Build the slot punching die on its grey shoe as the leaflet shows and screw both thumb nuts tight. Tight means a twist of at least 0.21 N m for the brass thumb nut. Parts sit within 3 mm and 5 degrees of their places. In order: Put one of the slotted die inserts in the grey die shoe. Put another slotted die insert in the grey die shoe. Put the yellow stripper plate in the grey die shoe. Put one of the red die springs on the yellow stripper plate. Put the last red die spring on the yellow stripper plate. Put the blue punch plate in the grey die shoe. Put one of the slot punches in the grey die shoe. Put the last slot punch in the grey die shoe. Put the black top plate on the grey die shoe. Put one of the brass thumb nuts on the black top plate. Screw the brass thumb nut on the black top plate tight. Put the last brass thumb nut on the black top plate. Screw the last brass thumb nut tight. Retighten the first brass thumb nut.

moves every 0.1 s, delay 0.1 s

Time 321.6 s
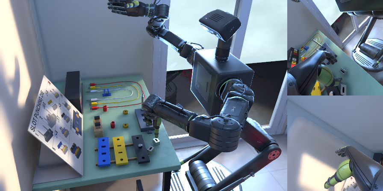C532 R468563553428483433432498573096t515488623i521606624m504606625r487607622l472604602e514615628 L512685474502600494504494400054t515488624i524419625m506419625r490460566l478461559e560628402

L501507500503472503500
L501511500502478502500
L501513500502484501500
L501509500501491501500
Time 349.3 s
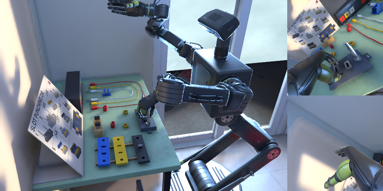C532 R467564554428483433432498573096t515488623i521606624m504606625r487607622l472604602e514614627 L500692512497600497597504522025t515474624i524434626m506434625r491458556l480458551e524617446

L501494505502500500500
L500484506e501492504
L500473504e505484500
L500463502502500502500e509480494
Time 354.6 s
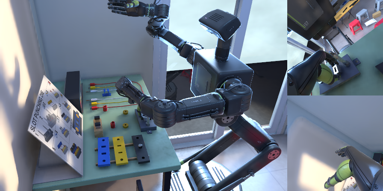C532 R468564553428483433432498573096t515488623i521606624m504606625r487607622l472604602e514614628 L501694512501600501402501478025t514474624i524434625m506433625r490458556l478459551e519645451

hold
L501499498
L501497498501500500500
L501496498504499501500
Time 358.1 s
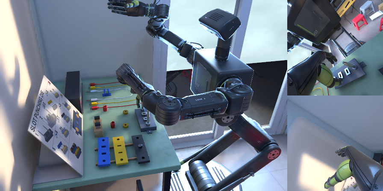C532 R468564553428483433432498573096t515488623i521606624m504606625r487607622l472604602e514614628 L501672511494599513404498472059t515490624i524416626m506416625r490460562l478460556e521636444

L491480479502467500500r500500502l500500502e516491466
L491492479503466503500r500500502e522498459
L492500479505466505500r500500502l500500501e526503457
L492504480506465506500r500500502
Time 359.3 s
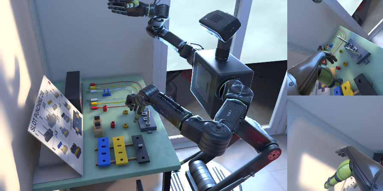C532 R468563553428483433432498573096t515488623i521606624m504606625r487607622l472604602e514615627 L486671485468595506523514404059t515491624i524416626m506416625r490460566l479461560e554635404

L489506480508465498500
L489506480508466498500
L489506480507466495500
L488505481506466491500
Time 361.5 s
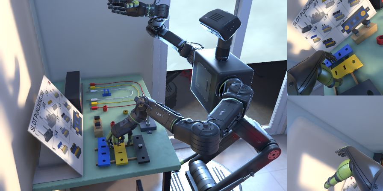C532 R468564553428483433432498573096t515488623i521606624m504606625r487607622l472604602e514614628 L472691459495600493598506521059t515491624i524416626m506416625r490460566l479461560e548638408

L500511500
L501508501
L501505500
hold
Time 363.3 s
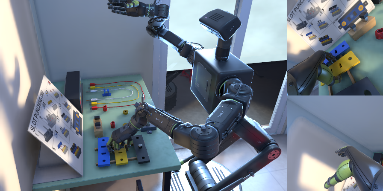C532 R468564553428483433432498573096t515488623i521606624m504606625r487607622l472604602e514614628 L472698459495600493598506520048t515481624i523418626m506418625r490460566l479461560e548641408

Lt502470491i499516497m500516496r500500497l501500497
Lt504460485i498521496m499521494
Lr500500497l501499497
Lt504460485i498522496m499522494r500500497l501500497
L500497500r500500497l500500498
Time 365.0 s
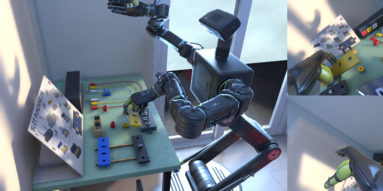C532 R468564553428483433432498573096t515488623i521606624m504606625r487607622l472604602e514614628 L488668490470595498593530521044t515480624i523421625m506421625r490457556l478458551e538630418

L521478544499500488500e477470545
L518480542496499482500e484457548
L518489539496499484500e492457546
L517500534497499489500e496467540
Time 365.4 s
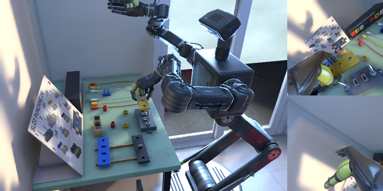C532 R468564553428483433432498573096t515488623i521606624m504606625r487607622l472604602e514614628 L497661510488599496597513522044t515480624i523421625m506421625r490457556l478458551e527617437

L511511520e496487526
L505516507500500498500e495503510
L502514500e496507502
L501506498e499502501
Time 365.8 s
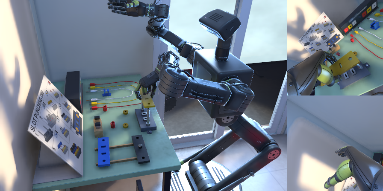C532 R468564553428483433432498573096t515488623i521606624m504606625r487607622l472604602e514614628 L501667517496600493597505522044t515480624i523421625m506421625r490457556l478458551e525610449

hold
L502498500500500501500
hold
hold
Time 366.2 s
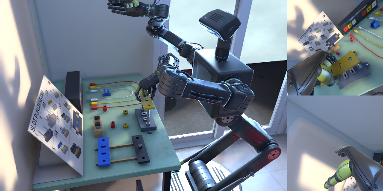C532 R468564553428483433432498573096t515488623i521606624m504606625r487607622l472604602e514614628 L501668517495600494597506522044t515480624i523421625m506421625r490457556l478458551e525611450

L500497499
hold
hold
L501498500500500499500
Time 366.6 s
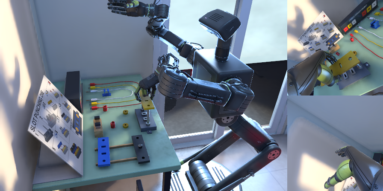C532 R468564553428483433432498573096t515488623i521606624m504606625r487607622l472604602e514614628 L500668517495600494597506522044t515480624i523421625m506421625r490457556l478458551e525611450

L500499500
L500502500
L500505500
L501507500
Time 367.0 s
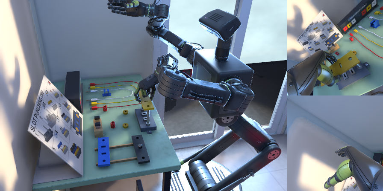C532 R468564553428483433432498573096t515488623i521606624m504606625r487607622l472604602e514614628 L500670517497600493597505522044t515480624i523421625m506421625r490457556l478458551e524612450

L502508499
L502508499
L501510499
L501513500500500500500
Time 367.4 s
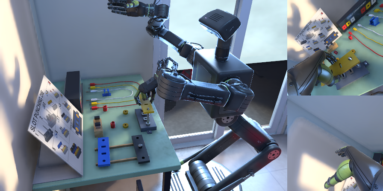C532 R468564553428483433432498573096t515488623i521606624m504606625r487607622l472604602e514614628 L500674517497600494597505522044t515480624i523421625m506421625r490457556l478458551e523614450

L501517499
L501519499
L501520499
L501519500
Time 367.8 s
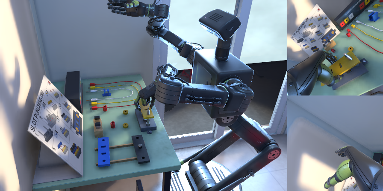C532 R468564553428483433432498573096t515488623i521606624m504606625r487607622l472604602e514614628 L500683517497600493597505522044t515480624i523421625m506421625r490457556l478458551e522619451

L501517500
L501512499
L501508499e499503501
L501504500e499502501
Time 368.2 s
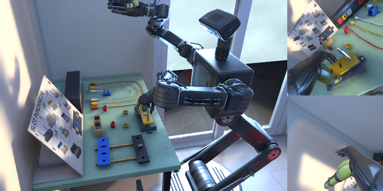C532 R468564553428483433432498573096t515488623i521606624m504606625r487607622l472604602e514614628 L500691517497600493597505522044t515480624i523421625m506421625r490457556l478458551e520624452

L501501500e499502501
Le500499500
L501498499
hold
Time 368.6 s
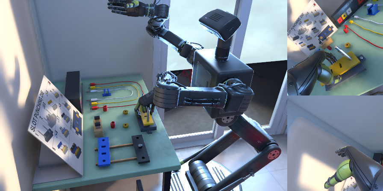C532 R468564553428483433432498573096t515488623i521606624m504606625r487607622l472604602e514614628 L500692518497600493597505522044t515480624i523421625m506421625r490457556l478458551e520625452

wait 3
L501501499t502478495i499511499m500511498
Lt500501500i500501500m500501500
L501500499t500502500i500498500m500498500
L501499499t500504500i500496500m500496500
L501497499t500512500i500491500m500491500r500501502l500501501
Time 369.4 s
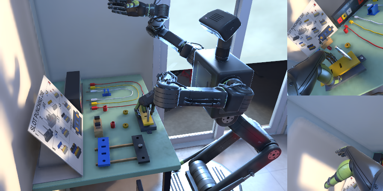C532 R468564553428483433432498573096t515488623i521606624m504606625r487607622l472604602e514614628 L500692517496600493597505522048t515482624i524420626m506420625r490457556l478458551e520625452

L501493500i500493500r500503503l501502504
L499482501501502500500t500506500i500499500m500499500r500502506l500501503
L494472502502504501500t500500499i500503500m500503500r500501504l501502505
L481475507505511509500t500498500l500500503e506488487
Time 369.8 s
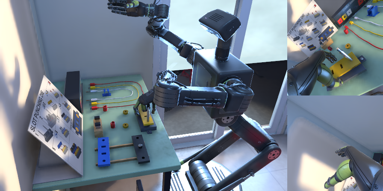C532 R468564553428483433432498573096t515488623i521606624m504606625r487607622l472604602e514614628 L499689518497600494598504521066t515493625i524413626m506412625r490460559l478459554e521623451

L469485512509518516500m500502500r500500502l500500503e506498482
L462494515509521519500r500500502l500500502e504509480
L459498516508523518500r500500502e503517483
L454499519504525513500r500500502e502513488
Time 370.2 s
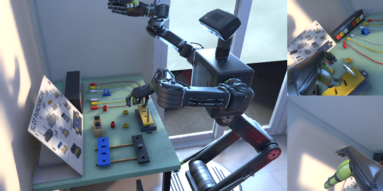C532 R468564553428483433432498573096t515488623i521606624m504606625r487607622l472604602e514614628 L486681523478597506598522500061t515491625i524415626m506416625r490460563l478460558e523622445

L449499521500526508500r500500502l501500501e500506497
L446499522498527503500r500500502e497498509
L449499521497526501500e495490520
L460498516498520501500l500501501
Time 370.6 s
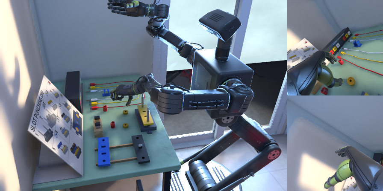C532 R468564553428483433432498573096t515488623i521606624m504606625r487607622l472604602e514614628 L464682532472594517587533464061t515491625i524415626m506416625r490460565l479460559e523624444

L472499511499515502500
L478501508499512502500
L479503508500511501500e496495525
L482507507501508502500e495508517
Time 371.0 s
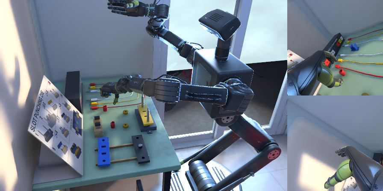C532 R468564553428483433432498573096t515488623i521606624m504606625r487607622l472604602e514614628 L450682538476595520575532442061t515491625i524415626m506416625r490460566l479461560e521619454

L487515504501505503500e494523506
L494514502500503502500e495525500
L497508500500502502500e497517499
Le499509498
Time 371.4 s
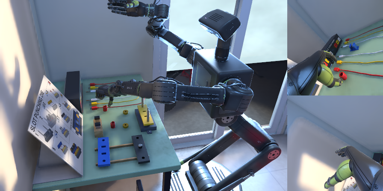C532 R467564553428483433432498573096t515488623i521606624m504606625r487607622l472604602e514614628 L444687540476594523569533436061t515491625i524415626m506416625r490460566l479461560e519625458

hold
Le499506499
hold
L501500499
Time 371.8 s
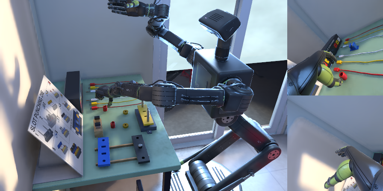C532 R468564553428483433432498573096t515488623i521606624m504606625r487607622l472604602e514614628 L443688540475594523568534435061t515491625i524415626m506416625r490460566l479461560e518628457

hold
Lt500497500i500503500m500504500
L502506499t500496500i500504500m500505500
L503515498t500496500i500504500m500505500e499518496
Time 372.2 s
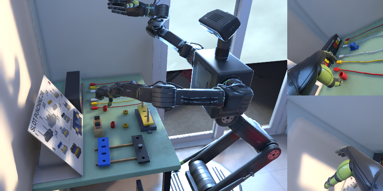C532 R468564553428483433432498573096t515488623i521606624m504606625r487607622l472604602e514614628 L443688540474594523568535435057t515490625i524417626m506418625r490460566l479461560e518629457

L502519498t500496500i500504500m500505500e498522498
L501517498t500496500i500505500m500505500e499517500
L501512499500500500500t500496500i500505500m500505500
L502507500t500496500i500506500m500505500
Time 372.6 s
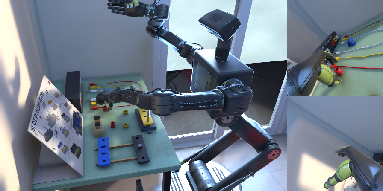C532 R467564553428483433432498573096t515488623i521606624m504606625r487607622l472604602e514614628 L444696540475594523568534435046t515485625i524423626m506424625r490460566l479461560e518636456

L502503500t500496500i500506500m500505500
L501502499t500496500i500506500m500505500
Lt500495500i500506500m500505500
Lt499495500i500506500m500505500
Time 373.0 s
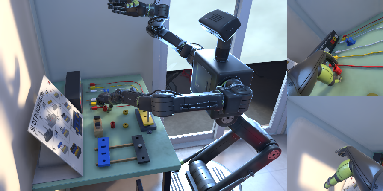C532 R468563553428483433432498573096t515488623i521606624m504606625r487607622l472604602e514614628 L444698540475594523568534435034t516480625i524430626m506431625r490460566l479461560e518638457

Lt499495500i500506500m500505500
Lt500495500i500506500m500505500
Lt500495500i500506500m500505500
Lt500494500i500507500m500505500
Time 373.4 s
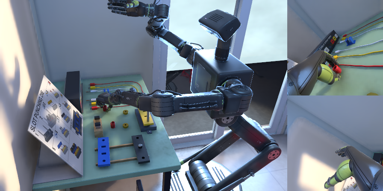C532 R468564553428483433432498573096t515488623i521606624m504606625r487607622l472604602e514615628 L443698540475594523568534435022t515474625i524438626m506437626r490460566l479461560e518638457

Lt500498499i500502499m500501499
Lt501493498i499503498m500503498r500500499l500500499
Lt501488497i499505498m500504498r500500497l501500497
Lt501486496i499506498m500506498
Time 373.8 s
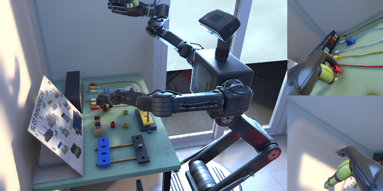C532 R468564553428483433432498573096t515488623i521606624m504606625r487607622l472604602e514615628 L444698540475594523568534435019t515473624i524440625m506439625r490460565l478461559e518638457

Lr500500497l501499497
L502491500t501487497i499507498m500507498r500500497l501499497
L503482499r500500497
L508473498500499500500r500500497l500500498
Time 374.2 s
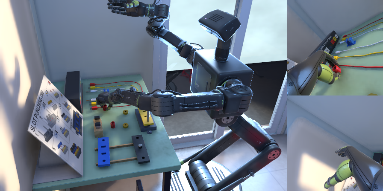C532 R467564553428483433432498573096t515488623i521606624m504606625r487607622l472604602e514615628 L444696540475594523568534435017t515472624i524441625m506439625r490460561l479460555e518637456

L517469497500498500500
L529468496500496499500t501486496r500499497l500500498
L539470494500495499500
L543471493501495499500e510486474
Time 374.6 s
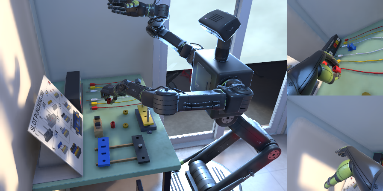C532 R468564553428483433432498573096t515488623i521606624m504606625r487607622l472604602e514614628 L453684539475594522571533438017t515472624i524441625m507439625r490459558l479460553e520631450

L544473493501495499500m499506497r499499499l500499499e510484478
L544473493500495498500
L545474493500495498500
L545473493500495498500r500499499l500499499
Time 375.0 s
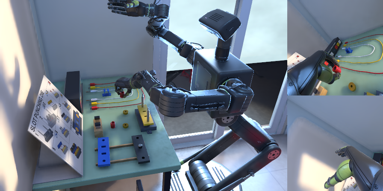C532 R468564553428483433432498573096t515488623i521606624m504606625r487607622l472604602e514614628 L471672536474594521576533444016t515472624i524441625m506440625r490458557l478459552e524625440

L544474493500495499500e510480490
L542477494500496499500e510478492
L540482494500496498500
L530494495500497498500
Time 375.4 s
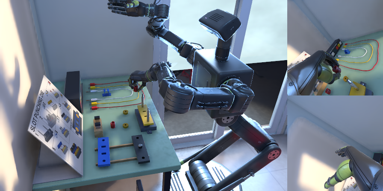C532 R468564553428483433432498573096t515488623i521606624m504606625r487607622l472604602e514614628 L489662534473594520580533450016t515472624i524441625m506439625r490458556l478458551e529617435

L517508497500498499500
L508512499
L504508500
L502502499
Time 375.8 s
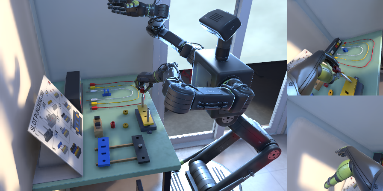C532 R467564553428483433432498573096t515488623i521606624m504606625r487607622l472604602e514614628 L496664533474594520582533453016t515472624i524441625m506439625r490458556l478458551e529617435

L503500499
hold
hold
hold
L500500500497500496500
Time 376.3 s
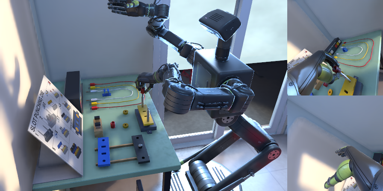C532 R468564553428483433432498573096t515488623i521606624m504606625r487607622l472604602e514614628 L496665533474595519582532452016t515472624i524441625m506439625r490458556l478458551e529617435

L499500501495500492500
L499499501494500492500
L500499501494500492500
L501500500496500495500
